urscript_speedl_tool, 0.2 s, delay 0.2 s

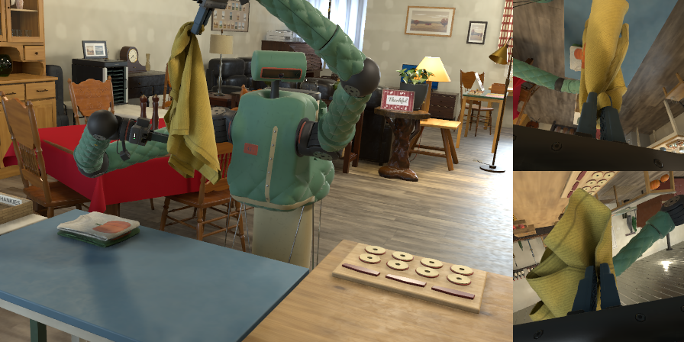R -229 337 1601, 98 17 7, -7 0 100, 7. L -160 13 1539, -38 91 19, -45 0 -89, 7. Base. Camera 746, 2 25 97, 100 -6 0

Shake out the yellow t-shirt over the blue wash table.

speedl(in_tool([0.000, 0.000, 0.000, 0.00, 0.00, 0.00]), a=5) # right
rq_move(255) # right
speedl(in_tool([0.000, 0.000, 0.000, 0.00, 0.00, 0.00]), a=5) # left
rq_move(240) # left
set_base([0.000, 0.000, 0.00])
